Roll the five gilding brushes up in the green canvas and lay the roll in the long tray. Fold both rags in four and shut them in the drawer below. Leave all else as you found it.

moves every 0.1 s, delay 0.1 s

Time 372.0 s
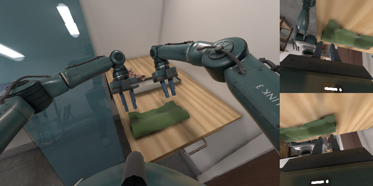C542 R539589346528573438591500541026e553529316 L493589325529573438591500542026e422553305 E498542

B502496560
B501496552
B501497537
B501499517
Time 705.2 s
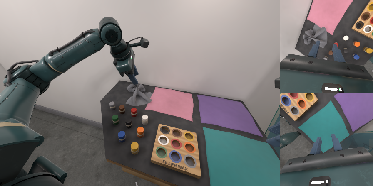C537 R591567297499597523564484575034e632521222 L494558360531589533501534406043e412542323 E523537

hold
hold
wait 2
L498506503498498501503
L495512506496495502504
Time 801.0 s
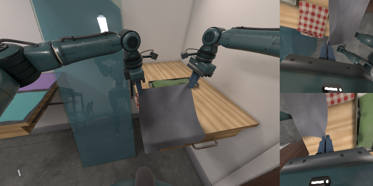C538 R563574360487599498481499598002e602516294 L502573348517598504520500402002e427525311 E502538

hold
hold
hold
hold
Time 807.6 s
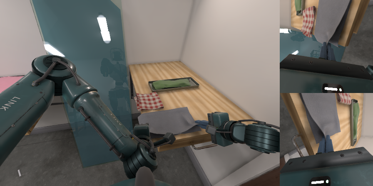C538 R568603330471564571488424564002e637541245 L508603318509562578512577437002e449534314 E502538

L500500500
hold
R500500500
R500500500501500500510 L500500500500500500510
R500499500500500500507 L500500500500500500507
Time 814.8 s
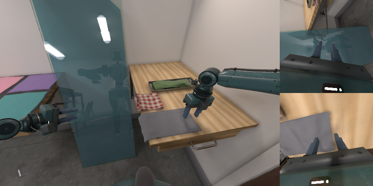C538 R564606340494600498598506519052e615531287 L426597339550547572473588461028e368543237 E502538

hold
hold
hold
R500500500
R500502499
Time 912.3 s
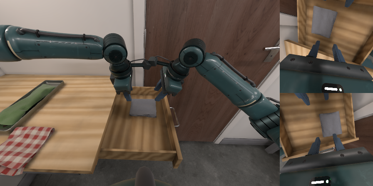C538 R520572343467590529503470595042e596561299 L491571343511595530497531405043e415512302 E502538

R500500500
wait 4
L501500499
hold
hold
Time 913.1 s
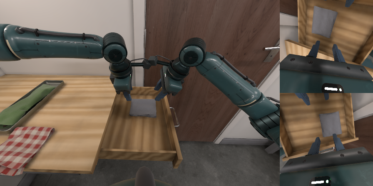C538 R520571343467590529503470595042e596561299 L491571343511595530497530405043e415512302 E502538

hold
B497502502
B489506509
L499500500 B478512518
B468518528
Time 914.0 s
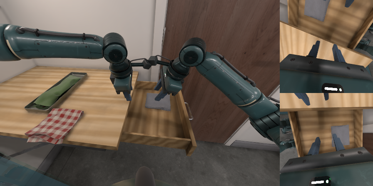C538 R520572343467590529503470595042e593561297 L491572343511595530497530405043e412512298 E502538

B442531550
B444530548
B450527543
B457524537
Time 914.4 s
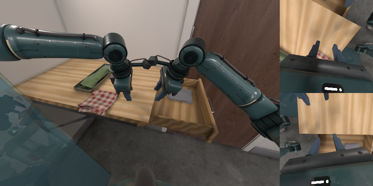C538 R520571343467590529503470595042e593561298 L491571343511595530497531405043e412512298 E502538

B466519529
B476514520
B488507511
hold
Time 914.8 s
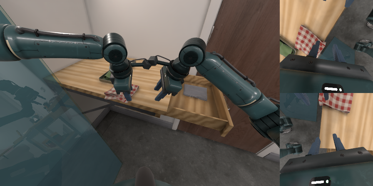C538 R520571343467590529503470595042e596561299 L491571343511595530497531405043e415512302 E502538

L501501501
hold
hold
hold
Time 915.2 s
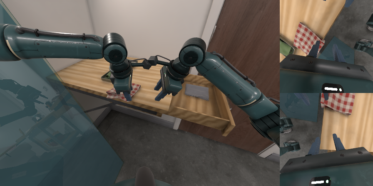C538 R520571343467590529503470595042e596561299 L491572343511595530497530405043e415512302 E502538

hold
R497501499503501500500 L497501501503502499500
R493501498506503500503 L492501501505504498503
R488502496509505499500 L487502501508506497500
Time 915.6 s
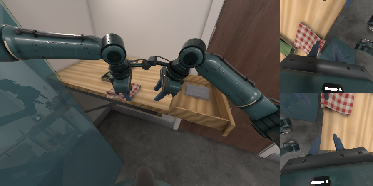C538 R519572343468589533504466594045e596561299 L490572343513593533495534406045e412512301 E502538

R485502495512506499500 L485502502511508496500
R484502494513507500500 L483502502512509496500
R485502494513507500500 L483502502512509496500
R484502494513506500500 L484502502512509496500
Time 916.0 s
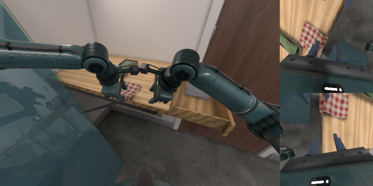C538 R512573340472581551513450586045e593563300 L483572344523586546486549414046e400516295 E502538

R484502493513506499500 L484502501512509496500
R485501493513507499500 L484502501512509496500
R485501494513507500503 L483501501512509496503
R484501494513507500500 L483501501512509495500
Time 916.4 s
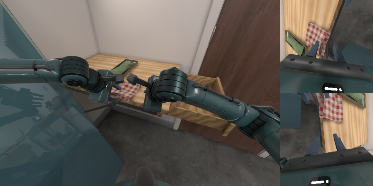C538 R506573338478570568520435573048e586565302 L476573344534575556479565427046e388523286 E502538

R485502494513506499500 L484502502513509495500
R485505496514504498500 L484505503514506495500
R486508499514502496500 L486508504514503495504
R487511501514501495500 L487511505514501495500
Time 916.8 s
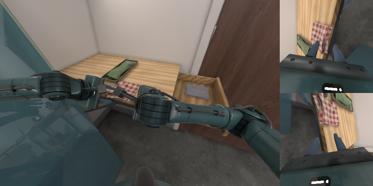C538 R500575336484557580523423559048e580566303 L470575345544562565477578441048e381529278 E502538

R487511502515500494503 L487511505514500494500
R487511502515500494500 L487511505515500494500
R486510502514500494500 L487511505515500494500
R486511502514500494500 L486511505515500494500
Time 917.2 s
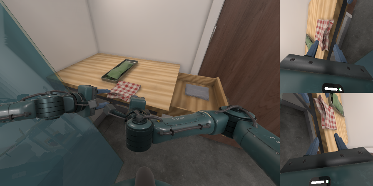C538 R494580337489538592515409539051e572568305 L464580347549541577485591461050e374541268 E502538

R487511501515500494500 L486510505515500494500
R489511502515500495500 L488510505515500495500
R491511503514499495500 L491511505515500495500
R493512504514499494500 L492512506516499494500e502521497
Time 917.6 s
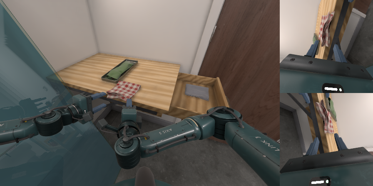C538 R489585338491518598507402518051e566569305 L459585350551520583492598481050e373551262 E502538

R494510505514500494500 L494511505515500494500
R496509504512500495500e490499501 L497508504512500495500
R497506503509500497500 L498505502509500496500
R498503502 L499502501
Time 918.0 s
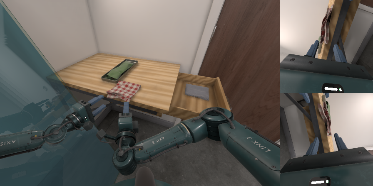C538 R487588339492501600501400501051e562570305 L457588351552502585499600498050e374557262 E502538

R499502501501500499500
hold
L500500500
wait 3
R501500501 L501500501
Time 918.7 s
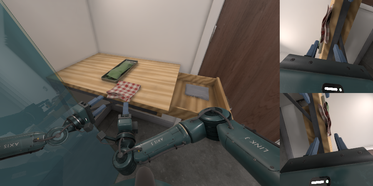C538 R487589340492500600500400500051e561570305 L457589351552500585500600500050e374557262 E502538

hold
hold
hold
R500499501
R500499504
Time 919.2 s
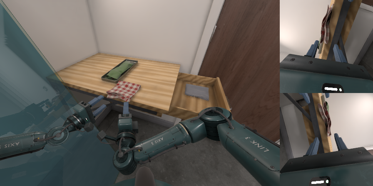C538 R487588340492500600500400500051e561570305 L457589352552500585500600500050e375558263 E502538

R500498506
R499497508
R499496508
R499497508
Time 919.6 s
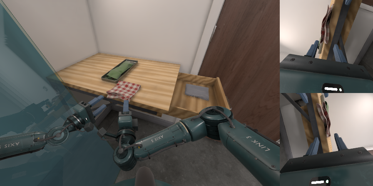C538 R487587343492500600500400500051e562569305 L457589352552500585500600500050e375558263 E502538

R500497508
R499496509
R499496509
R499497508
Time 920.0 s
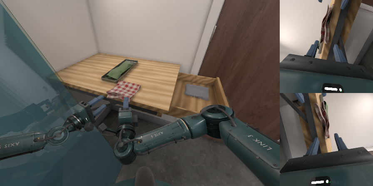C538 R487586347492500600500400500051e562568306 L457589352552500585500600500050e375558263 E502538

R500498508500501501500
R500498509
R500498508
R500497507500500500497
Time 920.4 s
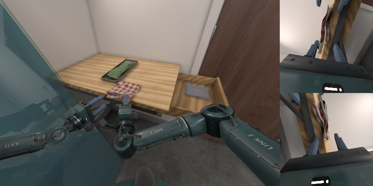C538 R487585350493500600501400500051e563567306 L457589352552500585500600500050e375558263 E502538

R500496504
R500493502500500499493
R500491501
R500491502
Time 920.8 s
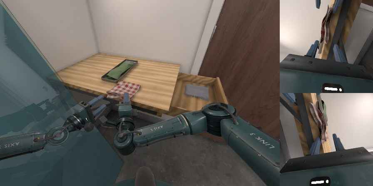C538 R487582351493500600500400500042e563566306 L457589352552500585500600500050e375558263 E502538

R500494504
R500497507500500500497e501494502
R500499509
R499500508
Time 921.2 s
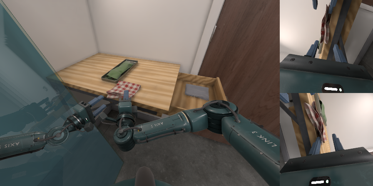C538 R487581354493500600500400500039e563564307 L457589352552500585500600500050e375558263 E502538

R499500507
R500500505
hold
R500500501
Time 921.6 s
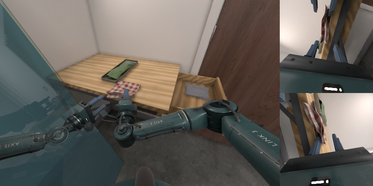C538 R486581356493500600500400500039e563563307 L457589352552500585500600500050e375558263 E502538

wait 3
R500501500500500500494
R500503500
R500504500
R500504500
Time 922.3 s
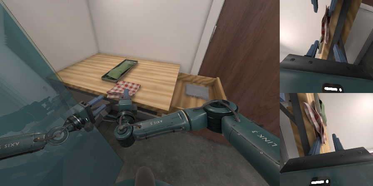C538 R486581356493500600500400500038e563564307 L457589352552500585500600500050e375558263 E502538

R500505500
R500504500500499500494
R500506500
R500504500499500500494
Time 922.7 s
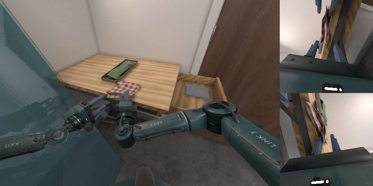C538 R486583356492500600500400500026e563565307 L457589352552500585500600500050e375558263 E502538

R500505500
R500503500500500500494
R500504500500500500500
R500501501500500500495
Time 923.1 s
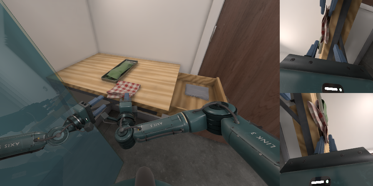C538 R486584356492500600500400500014e563565306 L457589352552500585500600500050e375558263 E502538

hold
R500499500500500500497
hold
R500500500
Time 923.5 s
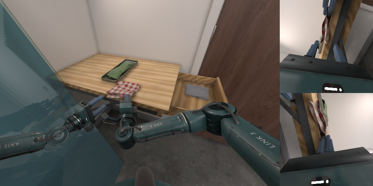C538 R486584356492500600500400500004e563565306 L457589352552500585500600500050e375558263 E502538

hold
R500500500500500500497
R500500500
hold
R500500500500500500504
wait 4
R500497501499500501500
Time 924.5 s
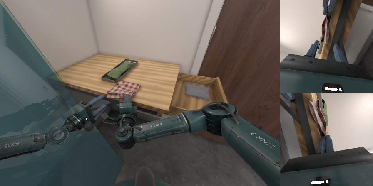C538 R486584356492500600500400500004e563565306 L457589352552500585500600500050e375558263 E502538

R501494502497500502500
R501491504495500502500
R501488504494500502500
R500487505493500503500
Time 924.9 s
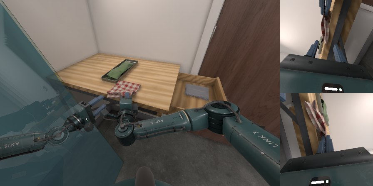C538 R487581357492506600503400506004e564564307 L457589352552500585500600500050e375558263 E502538

R500487505493500503500e503489503
R500487506493500503500
R501487507492500503500
R501488507492500503500
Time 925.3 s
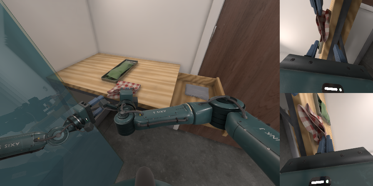C538 R487576360492516598507402517004e566560308 L457589352552500585500600500050e375558263 E502538

R501488507492500503500
R501488507492500503500
R501489508493500503500
R500491506494500503500
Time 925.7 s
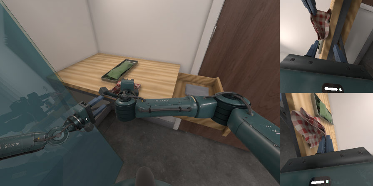C538 R487571363491527596511405528004e567557309 L457589352552500585500600500050e375558263 E502538

R500493504496500502500
R500496502498500501500
hold
hold
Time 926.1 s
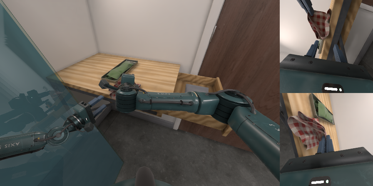C538 R487569364490530595513406532004e567556309 L457589352552500585500600500050e375558263 E502538

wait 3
R500502498501500500500
R500505497502500499500
R500508495505500498500
R499510494506500497500
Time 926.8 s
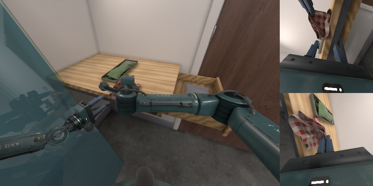C538 R487570363491527596512405528004e567557308 L457589352552500585500600500050e375558263 E502538

R499511493507500497500
R499510493507500497500
R499510493506500497500
R499510493506500497500
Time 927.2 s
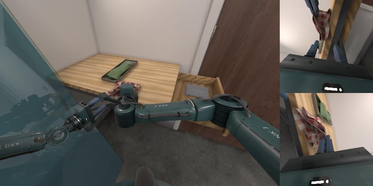C538 R487575360492518598507402519004e566560308 L457589352552500585500600500050e375558263 E502538

R499511493507500498500e496505499
R499511493507500498500e496504499
R500510494506500497500
R500511494506500497500
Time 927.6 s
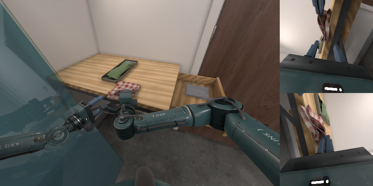C538 R486579357492510599504401510004e565562307 L457589352552500585500600500050e375558263 E502538

R499512494507500497500
R499511494506500498500
R499509495504500499500
R500507497502500499510
